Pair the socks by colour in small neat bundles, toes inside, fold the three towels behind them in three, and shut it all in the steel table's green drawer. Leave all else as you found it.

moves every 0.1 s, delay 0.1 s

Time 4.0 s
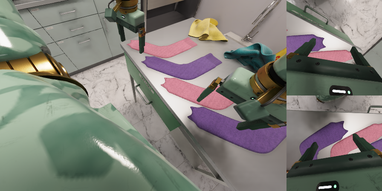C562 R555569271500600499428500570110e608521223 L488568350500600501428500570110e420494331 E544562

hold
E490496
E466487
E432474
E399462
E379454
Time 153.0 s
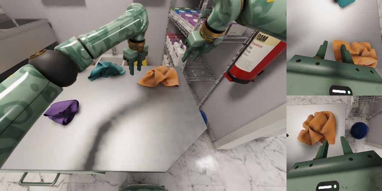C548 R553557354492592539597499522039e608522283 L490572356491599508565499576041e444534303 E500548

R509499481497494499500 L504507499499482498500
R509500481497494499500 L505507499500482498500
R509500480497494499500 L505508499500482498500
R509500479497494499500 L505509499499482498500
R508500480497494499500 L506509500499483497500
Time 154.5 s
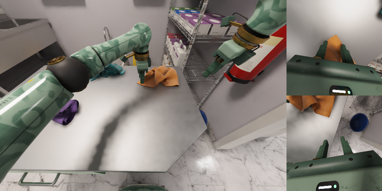C548 R565557328487597523587500549039e623522268 L498586357500600500485500599041e451539302 E500548

hold
L500500500
L500503501
L501506501
L502508501
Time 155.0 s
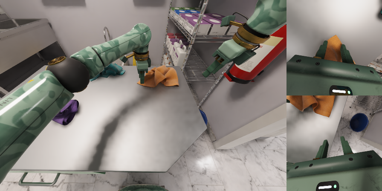C548 R565557328487597523587500549039e623522268 L498587357500600500485500599041e451539302 E500548

L502508502
hold
hold
hold
hold
hold
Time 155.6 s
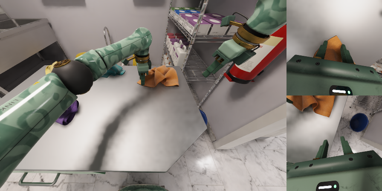C548 R565557328487597523587500549039e623522268 L498590358500600500485500599041e453540302 E500548

L500500499
L500501499
L500503499
L499503500
L499503500
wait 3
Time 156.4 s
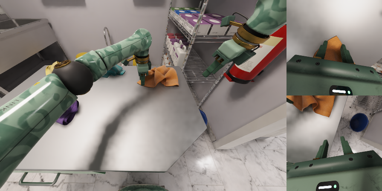C548 R565557328487597523587500549039e623522268 L498590358500600500485500599041e453541302 E500548

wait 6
L500502499499500500494
hold
L500503499
hold
L500502499500501500494
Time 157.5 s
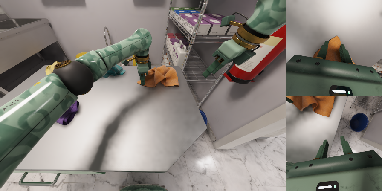C548 R565557328487597523587500549039e623522268 L498590358500600500485500599036e453541302 E500548

hold
hold
hold
L500503500500500500494
hold
L500502499
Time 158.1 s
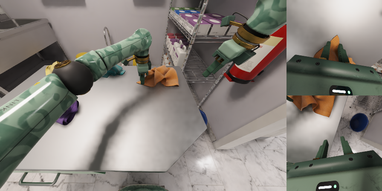C548 R565557328487597523587500549039e623522268 L498590358500600500486500599024e453541302 E500548

hold
L500503499499500500494
hold
L500502499
hold
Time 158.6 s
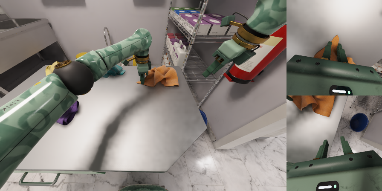C548 R565557328487597523587500549039e623522268 L498590358500600500485500599018e453541302 E500548

L500502499500500500493
hold
L500503499
hold
L500502499500500500496
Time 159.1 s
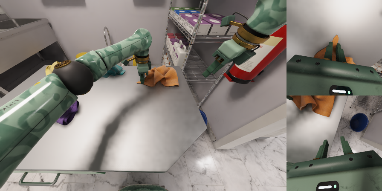C548 R565557328487597523587500549039e623522268 L498590358500600500485500599012e453541302 E500548

hold
L499503500
hold
L500502499499500501495
hold
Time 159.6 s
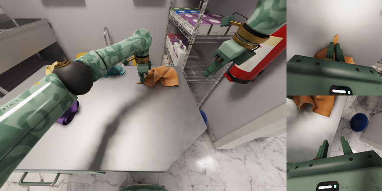C548 R565557328487597523587500549039e623522268 L498590358500600500485500599003e453541302 E500548

L500503499500500500500
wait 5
L500502499
hold
hold
L500490499500503502500
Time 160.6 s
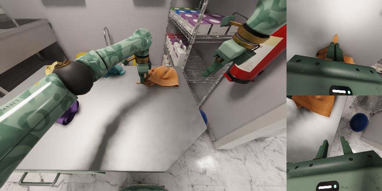C548 R565557328487597523587500549039e623522268 L498590358500600500485500599003e453541302 E500548

L500478498499505504500
L501466496499507507500
L501460495499509508500
L500457494500510509500
L499459494501511509500
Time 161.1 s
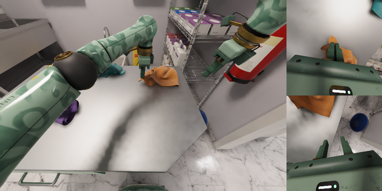C548 R565557328487597523587500549039e623522268 L499578357492600499495500600003e460533300 E500548

L498461495502513510500
L497462495503514511500
L497463495503514511500
L497464494503514511500
L497466494503515511500
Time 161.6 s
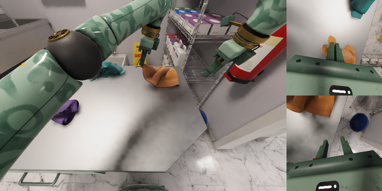C548 R565557328487597523587500549039e623522268 L498558354474596507518497598003e467522296 E500548

L498466494504515511500e500479495
L498466494504514511500e499477493
L498466494503514511500e498474491
L498467494503515510500e498475492
L498468495503514510500e497476490
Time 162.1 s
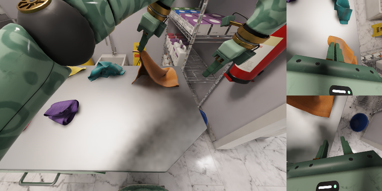C548 R565557328487597523587500549039e623522268 L497540351459589522543497590003e467511293 E500548

L498467495505514509500e493476492
L499467495507514508500e488479494
L499468497508515507500e484479494
L499468497509514506500e483480494
L500468496510514505500e481483495
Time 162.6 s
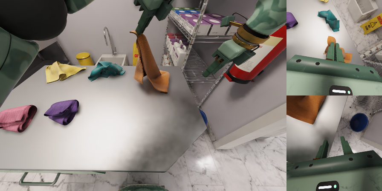C548 R565557328487597523587500549039e623522268 L496524349454578542565497576003e462499289 E500548

L500467496510515505500
L500468496510515505500
L500468497510514505500
L500468496510514505500
L501468496510515505500
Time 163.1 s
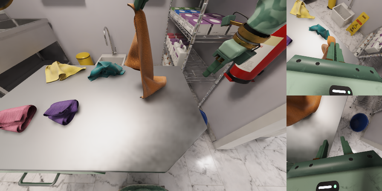C548 R565557328487597523587500549039e623522268 L496507347462564566583492556003e453492287 E500548

L500469496510515505500
L500470496510514505500
L501469495510514505500
L501469495510515505500
L501470495510515505500
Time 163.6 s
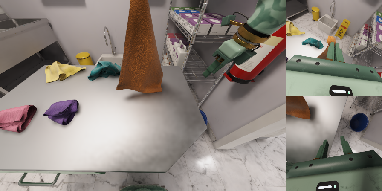C548 R565557328487597523587500549039e623522268 L497490345476548584595493531003e444491287 E500548

L500471495510514505500
L500473495510513504500
L500475495509512504500e491508506
L501480496507510503500
L501486498505507502500
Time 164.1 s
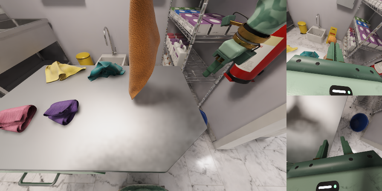C548 R565557328487597523587500549039e623522268 L497476343495531595600498506003e436494290 E500548

L501492498503504502500
hold
hold
hold
hold
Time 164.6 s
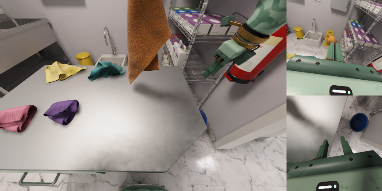C548 R565557328487597523587500549039e623522268 L497472342501526596600500499003e435496291 E500548

E500488
E500462
E500433
E500416
E500421
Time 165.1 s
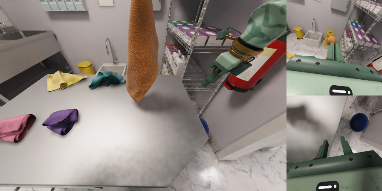C541 R565559327487597523587500549039e623525267 L497475341500527596600500499003e435498289 E500541

E500446
hold
hold
hold
hold
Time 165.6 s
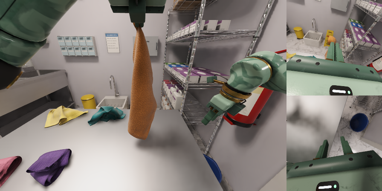C525 R564566325487597523587500549039e623531265 L497481339500527596600500500003e435505287 E500525

hold
hold
hold
hold
hold
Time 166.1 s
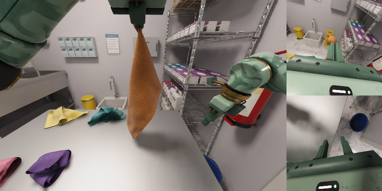C525 R564566325487597523587500549039e623531265 L497481339500527596600500500003e435505287 E500525

hold
hold
hold
hold
hold
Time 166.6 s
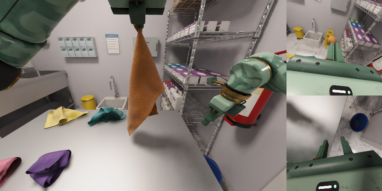C525 R564566325487597523587500549039e623531265 L497481339500527596600500500003e435505287 E500525

hold
hold
hold
hold
hold
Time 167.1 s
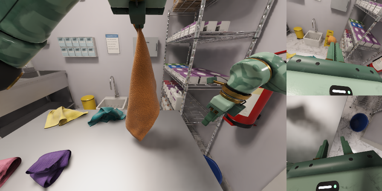C525 R564566325487597523587500549039e623531265 L497481339500527596600500500003e435505287 E500525

hold
hold
hold
hold
hold
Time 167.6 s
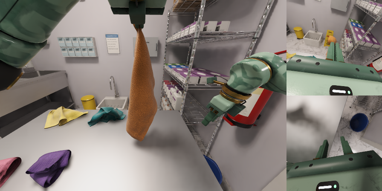C525 R564566325487597523587500549039e623531265 L497481339500527596600500500003e435505287 E500525

hold
hold
hold
hold
hold
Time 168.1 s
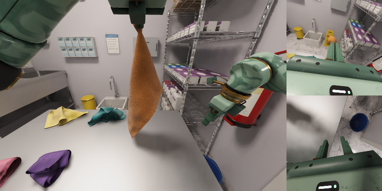C525 R564566325487597523587500549039e623531265 L497481339500527596600500500003e435505287 E500525

hold
hold
hold
hold
hold
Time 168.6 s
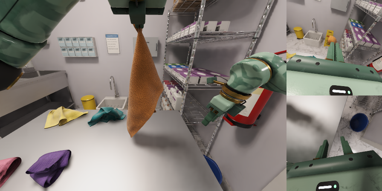C525 R564566325487597523587500549039e623531265 L497481339500527596600500500003e435505287 E500525

hold
hold
hold
hold
hold
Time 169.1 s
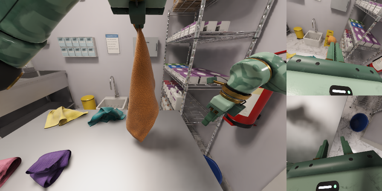C525 R564566325487597523587500549039e623531265 L497481339500527596600500500003e435505287 E500525

hold
hold
hold
hold
hold
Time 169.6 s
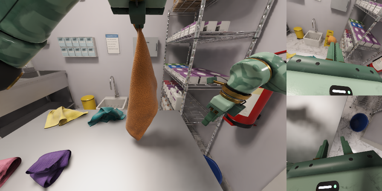C525 R564566325487597523587500549039e623531265 L497481339500527596600500500003e435505287 E500525

hold
hold
hold
hold
hold
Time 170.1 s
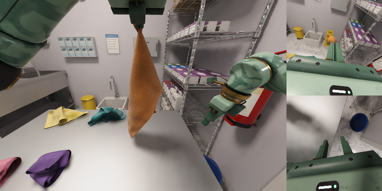C525 R564566325487597523587500549039e623531265 L497481339500527596600500500003e435505287 E500525

hold
hold
hold
hold
hold
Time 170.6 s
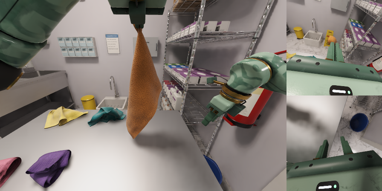C525 R564566325487597523587500549039e623531265 L497481339500527596600500500003e435505287 E500525

hold
R500499499500499500503 L500499499500501500500
R499498500502497502500 L499499498500505500500
R498496500504494504500 L498498496501509500500
R497494499506492506500 L497498494500513499500
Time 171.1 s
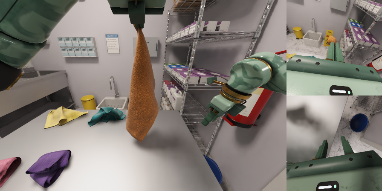C525 R564565325486596523586500551042e623531265 L497481339503527596600500497003e434505287 E500525

R496492499508490507500 L498498492500516499500
R495492499509489508500 L498497492500518500500
R494493499508489508504 L497497492500518500500
R494492499508489509500 L497498492500517500500
R493492499508488509500 L497498491500517500500
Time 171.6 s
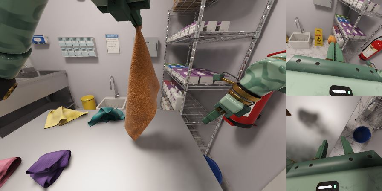C525 R562562325469590532576503565046e628536259 L495480335529526592595500470003e424512290 E500525

R493492498508488508500 L498498491500518500500
R492492498509489508503 L497498491500518499500
R492493497509489508500 L497498492500518499500
R492493497508489509500 L497498492501517500500
R491492497507489509500 L497499491501517500500
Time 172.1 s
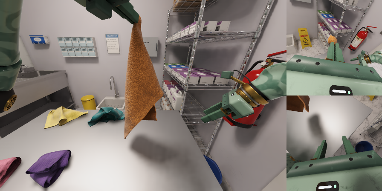C525 R558559324450579536560502580049e631540253 L494479331556526579581500442003e417521292 E500525

R491493497507489510503 L496499491500517499500
R489493495506489511500 L496499491500518499500
R488492495505489512500 L496499491500518500500
R487491495504490512500 L496500491500518500500
R485492494504490512504 L496499491500517500500
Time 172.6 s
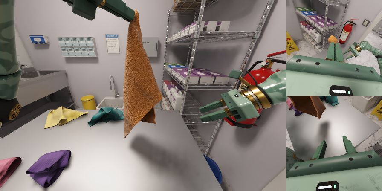C525 R553555323429563532542501591052e633543250 L492479327577525558560500420003e414529293 E500525

R483493493504489513500 L496499491500517500500
R482493493504489513500 L496499491500518500500
R481492493504489513500 L496500492500518500500
R481493493504490512503 L495500492500517500500
R482493493503490512500 L495499491500516500500
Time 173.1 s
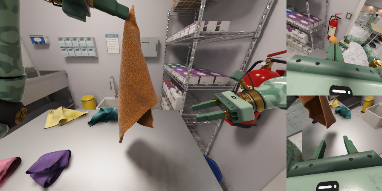C525 R544551320412543521524502597056e632547251 L490479323592526531532500405003e415532294 E500525

R483494493503491510500 L496499492500514500500
R486495495503493508500 L497500494500511500500
R489496495502495506500 L497499495500509499500
R494497497501497504500
L499500499500502500500
